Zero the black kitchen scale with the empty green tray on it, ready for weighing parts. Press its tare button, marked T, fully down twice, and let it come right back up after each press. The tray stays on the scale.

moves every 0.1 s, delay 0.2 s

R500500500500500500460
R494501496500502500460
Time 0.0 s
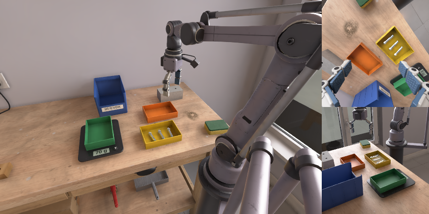C534 R512583408500600500455500411106

R485503489500506500460
R475505482500509500460
R467507476500512500460
R462508472500514500460
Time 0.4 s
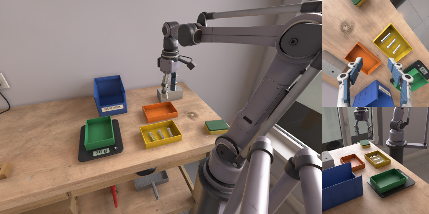C534 R508584405500600500450500413056

R462509472500515500460
R461511472500515501500
R462512473500515501500
R462513473499515501500
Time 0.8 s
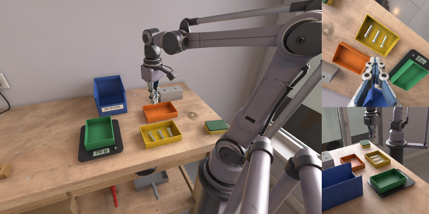C534 R491588393501600501433501426000

R462514473499515501500
R463516473500515500500
R463519473500515500500
R464521474499515501500
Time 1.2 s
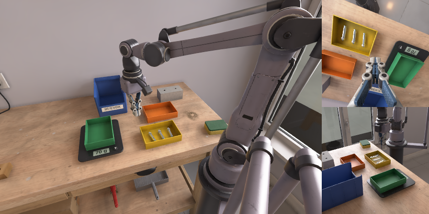C534 R474594381500600500418500443000

R466524476499515501500
R472522480500513501500
R480518486500509500500
R489511493499505500500
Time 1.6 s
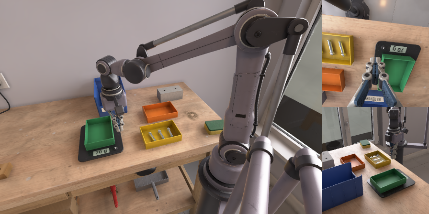C534 R459604369500600500407501462000

R496504497
R500500499500501501500
hold
hold
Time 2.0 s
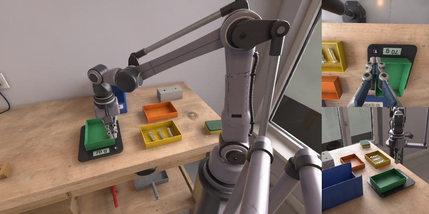C534 R455608366501600500405500469000

R500506500
R500517498
R501523497
R501525497
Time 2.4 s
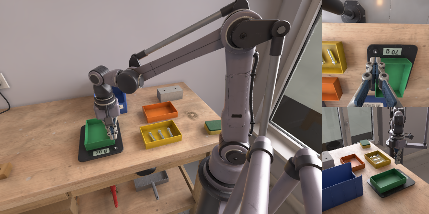C534 R455610366500600500405500469000

R500521498
R499515500
R500510500
R500507500
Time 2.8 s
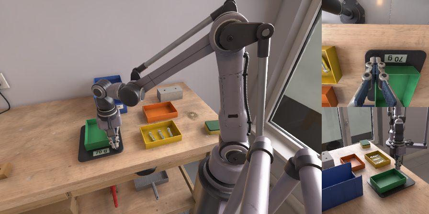C534 R455620365500600500405500469000

R500506500
R500506500
R500504500
hold
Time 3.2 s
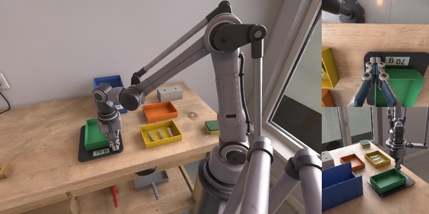C534 R455623365500600500405500469000

R500501500
R500496500
R500492500
R500491500
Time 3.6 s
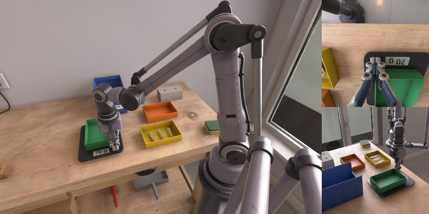C534 R455622365500600500405500469000

R500496500
R500503500
R500506500
R500506500
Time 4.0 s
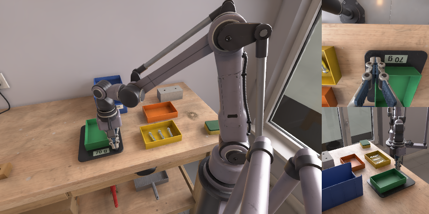C534 R455620365500600500405500469000

R500506500
R500506500
R500504500
R500504500
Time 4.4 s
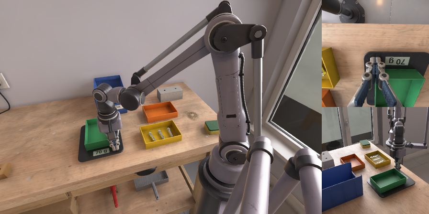C534 R455623365500600500405500469000

hold
hold
R500498500
R500490500
R501480499
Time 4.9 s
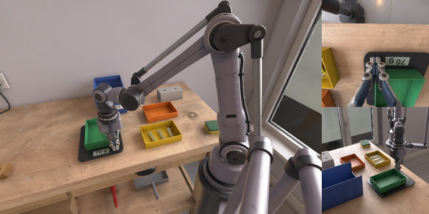C534 R455623365500600500405500469000

R501471497500500500540
R502464494500500500540
R503460491500500500540
R505460487500500500540
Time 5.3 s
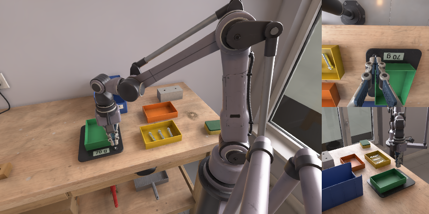C534 R456610364500600500405500469018

R506464484500500500540
R505473485500500500540
R504481488500500500531
R502491494
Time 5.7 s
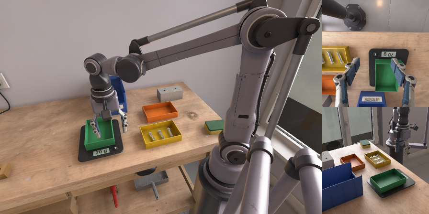C534 R458596358500600500405500469088

R500497498
R500500500
hold
hold
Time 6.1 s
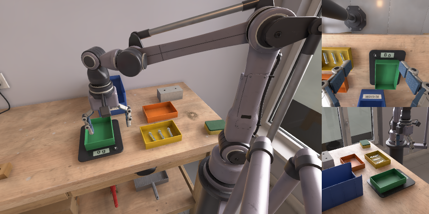C534 R458593356500600500405500469106

hold
hold
hold
hold
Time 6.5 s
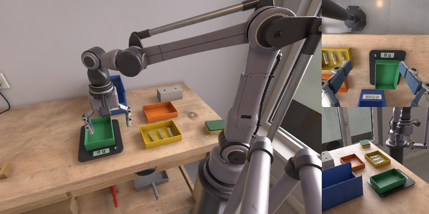C534 R458593356500600500405500469106

hold
hold
hold
hold
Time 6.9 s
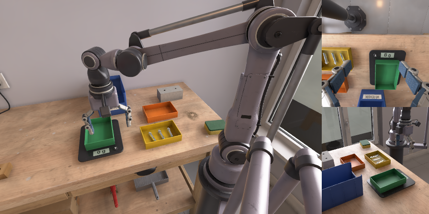C534 R458593356500600500405500469106

done
